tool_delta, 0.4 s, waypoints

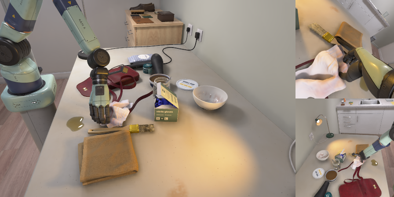R -171 482 583, 0 100 0, 12 0 -99, 40, tips 15 19 125, 21 74 126, 4 74 125, -12 75 122, -27 76 109. Camera 497, 0 56 83, 100 0 0

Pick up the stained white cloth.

R500500500500500500483t500508500i500489500m500492500r500492500l500492500
